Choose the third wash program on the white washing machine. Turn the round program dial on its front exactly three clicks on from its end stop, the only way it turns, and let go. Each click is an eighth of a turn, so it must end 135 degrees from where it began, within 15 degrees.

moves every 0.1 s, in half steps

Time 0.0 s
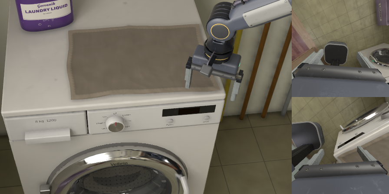C548 R548731463500600500406500534110e607623443 L642713330500600500406500534110e708628365

R502498501 L502498501
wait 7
R492498499506498500500
R477500494513496499495
R452502486524492498500
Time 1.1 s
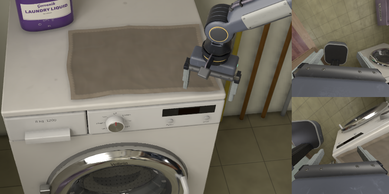C548 R546731462501600505405499532110e605624443 L643713330500600500406500534110e708628365

R432506481536488496491
R415510475546484496500
R407514470551484495493
R407518468551484495500
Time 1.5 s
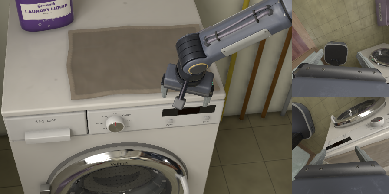C548 R529733457502594534403495522096e591632439 L642713330500600500406500534110e708628365

R407524468553482496496
R409528468553482496500
R411532469550482497495
R412540472553482496500
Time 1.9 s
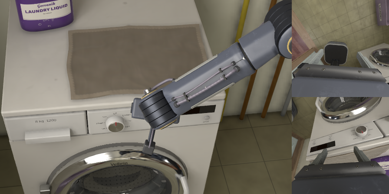C548 R509739450499575566400493507087e573650425 L642713330500600500406500534110e708628365

R415546475553482496496
R420552479551484495500
R430552487546484496500
R451552499540486496500
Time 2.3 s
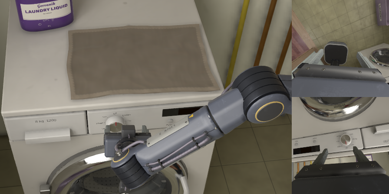C548 R492750445492547588400496493083e561680410 L642713330500600500406500534110e708628365

R469546508531488497497
R484532515522492499500
R493520514513494499500
R498506510506498500500
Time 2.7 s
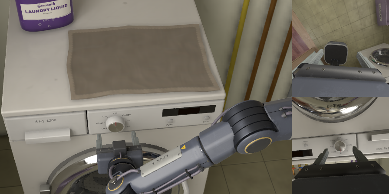C548 R487757446487531594401500487080e560697406 L642713330500600500406500534110e708628365

hold
hold
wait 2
R504498501
R506496502
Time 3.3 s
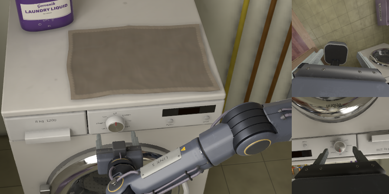C548 R487758447487530594401500486080e560698406 L642713330500600500406500534110e708628365

hold
hold
hold
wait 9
R502498511500500500496
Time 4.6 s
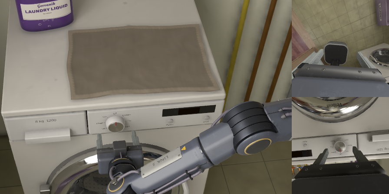C548 R488758447487530594401500486080e560697406 L642713330500600500406500534110e708628365

R501498522500500500492
R501498532
R499502536500500500495
R499504538
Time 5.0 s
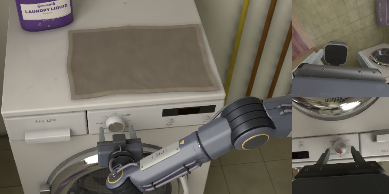C548 R487758453487530594401500487068e559696409 L643713330500600500406500534110e708628365

R500504534500498500496
R500502523
R501502515500500500500
R501500509
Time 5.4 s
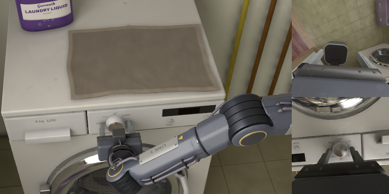C548 R487759458487530594401500486064e558696411 L643713330500600500406500534110e708628365

hold
hold
R502498501500500500481
hold
hold
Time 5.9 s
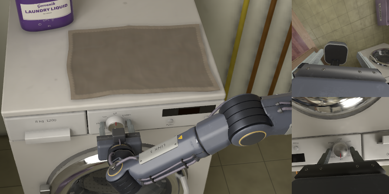C548 R486759458487530594401500486057e558696411 L642713330500600500406500534110e708628365

hold
hold
hold
R502498501499500502493
R502498501499500502504
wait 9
R502498501500500506500
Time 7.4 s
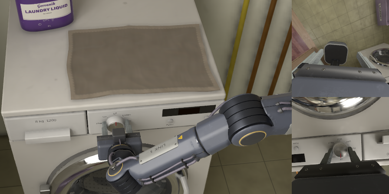C548 R487759458487530594401500486050e558696411 L642713330500600500406500534110e708628365

R502498501498500516500
R502498501494500532500
R502498501493500548500
R502498501491500565500e509470486
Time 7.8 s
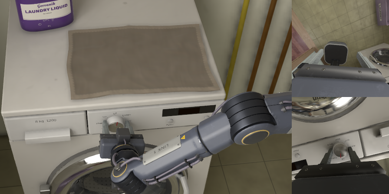C548 R487759458480529594403478486050e559693409 L643713330500600500406500534110e708628365

R503498499488500577500
R502498501488500585500
R502498501486500589500
R502498501485498591500
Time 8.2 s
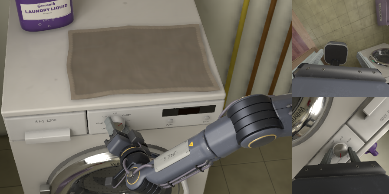C548 R487759458466520592432428490050e561690404 L643713330500600500406500534110e708628365

R502498501485498591500
R502498501486500589500
R502498501486500589500e504548484
R500498500485500591500
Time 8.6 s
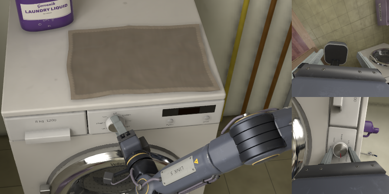C548 R487759458457503590489401498050e563698399 L642713330500600500406500534110e708628365

R500498500486500589500
R500498500488500583500 L504500501
R502498501488500577500
R502498501491500565500
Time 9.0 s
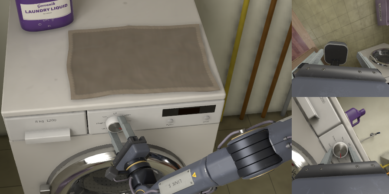C548 R487760458460486591547412507050e563710399 L642713330500600500406500534110e708628365

R502498501492500550500
R502498501496500535500
R502496501497500520500
R502496501498500510500
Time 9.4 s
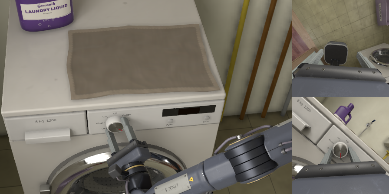C548 R487760458465479591569428510050e563717401 L643713330500600500406500534110e708628365

hold
hold
hold
hold
hold
R500496500
hold
hold
hold
hold
hold
hold
R502498501
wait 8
R502498501500500500516
hold
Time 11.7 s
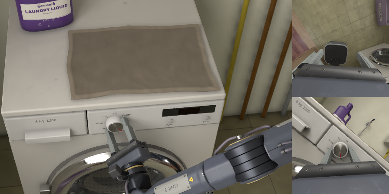C548 R487760458466479592570429510050e563718401 L642713330500600500406500534110e708628365

hold
hold
hold
hold
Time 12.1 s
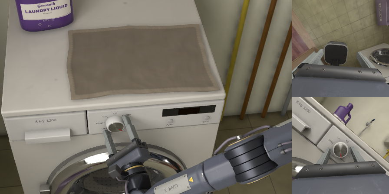C548 R487760458466479591570429510066e563718401 L642713330500600500406500534110e708628365

R505498498500500500507
R509500482
R514502463500500500507
R523508443
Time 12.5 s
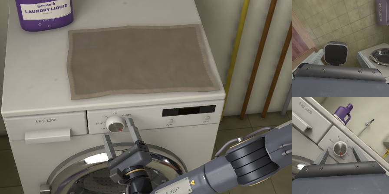C548 R488760454466479591570429510080e564718399 L642713330500600500406500534110e708628365

R528512436500500500507
R526512441
R519508454500500500503
R513504471
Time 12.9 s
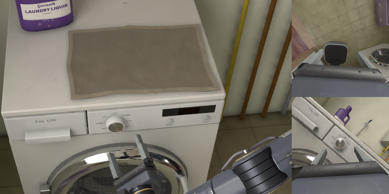C548 R493763442465479591570429510090e568719393 L642713330500600500406500534110e708628365

R508502484
hold
hold
hold
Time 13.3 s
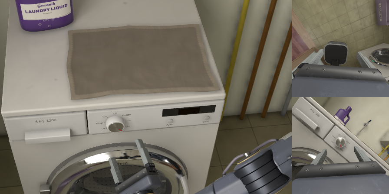C548 R493764440465479591570429510090e568720392 L642713330500600500406500534110e708628365

hold
hold
hold
hold
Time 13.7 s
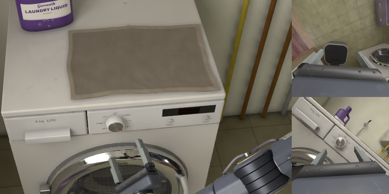C548 R493764440465479591570429510090e568720392 L642713330500600500406500534110e708628365

hold
hold
hold
hold
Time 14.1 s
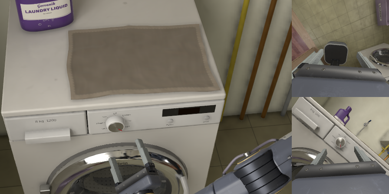C548 R493764440465479591570429510090e568720392 L642713330500600500406500534110e708628365

done
